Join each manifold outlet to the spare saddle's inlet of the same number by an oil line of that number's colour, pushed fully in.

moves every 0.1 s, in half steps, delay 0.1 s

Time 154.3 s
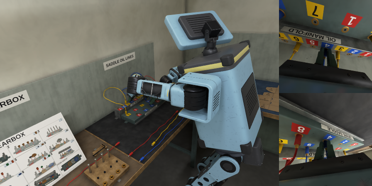C527 R510680564441581496508501400011e611615596 L470671571457582538435500424012e489600477

hold
L499500498500500500500
hold
R502506499 L501506497
R510502501 L509502492
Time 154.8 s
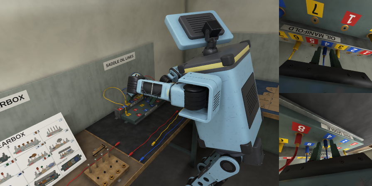C527 R510680564442581496508501400028e611614596 L470670570456582537435500424029e489599477

R522496500 L519494485
R537482502504498495500 L533478474493504500500
R549472502507494489500 L541462464485510498500e488456484
R547466503510490479500 L542448462478516495500e491446486
R542464502513488473500 L539444461471518495500
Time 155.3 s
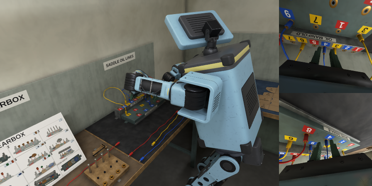C527 R520673564448585498512505401028e616608598 L478661563459585533430494429029e486590473

R539462501516488469500 L536450456468520494500
R540462503516486469500 L538460448466522495503
R543468504516486469500 L537472436466522495500
R546476502517486470500 L538484426466522495503e490470480
R552492500517486470500e482470497 L537492420468522494500e489472479
